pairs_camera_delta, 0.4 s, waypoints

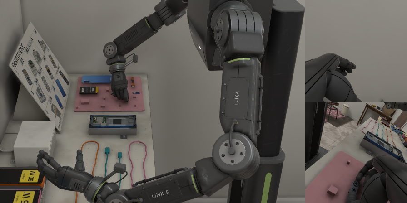R -101 -5 2014, 21 87 44, 2 45 -89, 13, tips 14 20 91, 14 56 92, 5 36 58, -8 34 51, -18 33 46. L -226 130 1255, -42 -59 69, 85 0 52, 81, tips 13 10 103, 18 -89 104, 3 -89 105, -11 -90 102, -24 -88 86. Base. Camera 971, 3 -88 -48

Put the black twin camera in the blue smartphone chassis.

R: position x=-8 y=-26 z=-38 rotation rx=+0.0 ry=+7.3 rz=+3.9 grip=-3 thumb thumb_x=+0 thumb_y=+2 thumb_z=-1 index index_x=+1 index_y=-3 index_z=-2 middle middle_x=+0 middle_y=+0 middle_z=+1 ring ring_x=+0 ring_y=+0 ring_z=+0 little little_x=-1 little_y=+0 little_z=+1 | L: position x=+0 y=+0 z=+0 rotation rx=+0.0 ry=+0.0 rz=+0.1 | base forward=+0 left=+0 turn_left=+0.0
